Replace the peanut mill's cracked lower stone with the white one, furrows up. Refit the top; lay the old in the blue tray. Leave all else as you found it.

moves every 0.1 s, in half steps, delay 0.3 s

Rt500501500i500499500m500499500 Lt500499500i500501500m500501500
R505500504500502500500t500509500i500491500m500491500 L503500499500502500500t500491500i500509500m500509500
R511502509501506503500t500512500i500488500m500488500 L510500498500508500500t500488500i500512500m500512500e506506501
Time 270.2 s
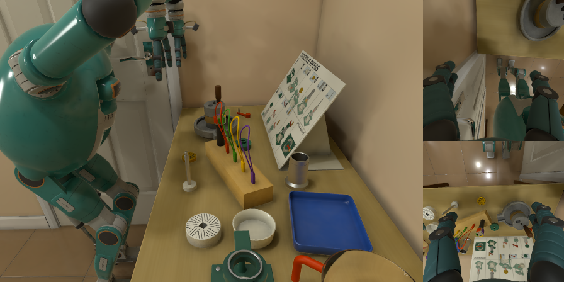C529 R458556465500600499500501600126t500425646i512574647m488574647e452510392 L463566540500600500500500400126t500575645i512426647m488426647e419506479

R520506519502514505500t500511500i500489500m500489500 L519500497498516499500t500489500i500511500m500511500e513510501
R531508529503520508500t500508499i500496499m500496499 L526498496499522497500t500492500i500511500m500511500e514508504
R541508537504526510500i500496500m500496500 L534498493499528497500t500493500i500510500m500510500e517510505
R547512544506530511500t500499500i500499500m500499500 L538498492499534497500t500494500i500504500m500504500e522516505
R550516545508532512500t500503502i500492501m500492501 L543500492499536497500t500494500i500504500m500504500
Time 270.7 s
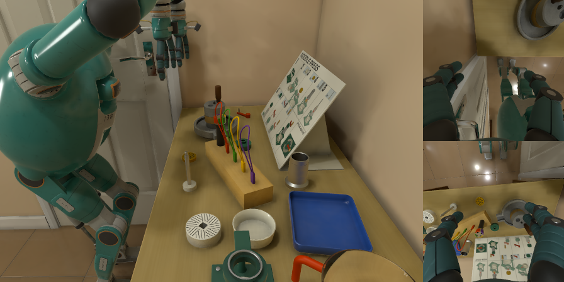C529 R461557468497600500507500600106t500438646i512561647m488561647e453510394 L465566539500600499492499400107t500563646i512439647m488439647e421507479

R553516544508534512500t500501500i500498500m500498500 L543500492497536497500t500501500i500503500m500503500
R551516543505534513500t500508501i500494501m500494501 L543498492497538497500t500491501i500512500m500512500
R550518545505534513500t500519500i500487500m500487500 L543498492497538497500t500498500i500501500m500501500
R551520543506534511500t500502500i500498500m500498500 L543500492499536497500t500490500i500507500m500507500
R552522542506532511500t500494499i500505499m500505499 L543502492499536497500t500502499i500495500m500495500e525512513
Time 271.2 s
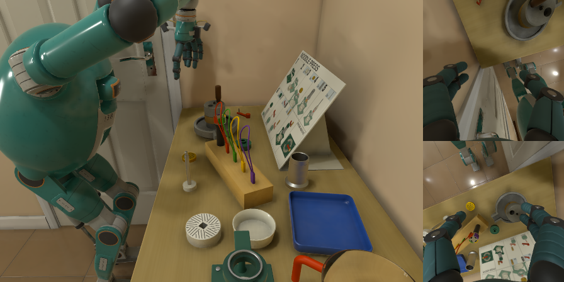C529 R475561480487599508536497593097t500442646i512556647m488556647e459514403 L476566537502600497460498408091t500556646i512447647m488447647e426509481

R550524541508532512500 L541502491497536497500e525514513
R550524541508534512500t500494499 L541504491497536497500e522504516
R545528537506530511500 L542502494497536497500e518494519
R539536530505524509500 L542504494499536497500e519492521
R526542520502518505500 L543506492499536497500e522500520
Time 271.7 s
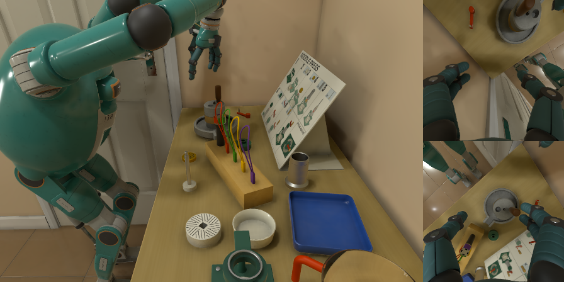C529 R489567491479596519564498577095t500443646i512556647m488556647e464520415 L488566534503600494431497428087t500552646i512449647m488449647e432510485

R511536509 L543504490497536497500e523506518
R504524502 L539504490497534497500e524516515
L534504493499532497500e522516514
R500502500 L526504496499524497500
L519502497499516497500
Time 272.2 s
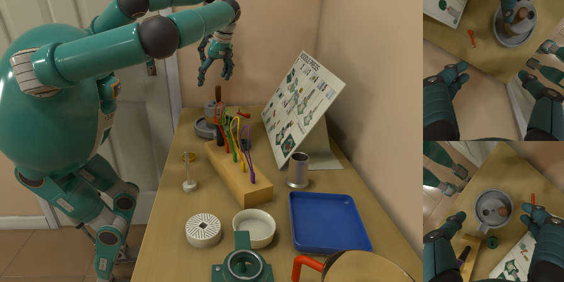C529 R496576497477594525576501566098t500442646i512557647m488557647e466527421 L499567531503600491411498455089t500553646i512448647m488448647e438510490

L512500498498508499500
L504502500500504500500
hold
hold
R498502499t500502500i500499500m500499500
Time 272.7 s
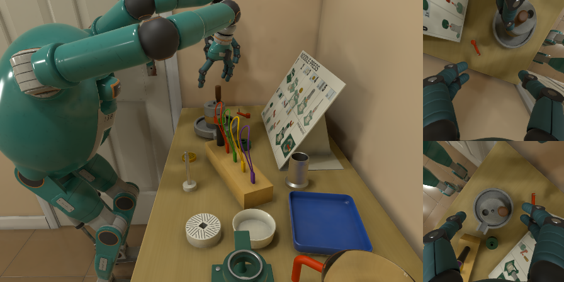C529 R496577497478594525575500566098t500442646i512557647m488557647e467527421 L505568530503599489404499471089t500553646i512448647m488448647e442512494

R499510497t500504500i500498500m500498500
R501524494t500514501i500491501m500491501
R501542492t500502500i500499500m500499500e501516487
R501556492t500511500i500491500m500491500e503524488
R500564496t500496499i500501499m500501499e504530491 L500500500
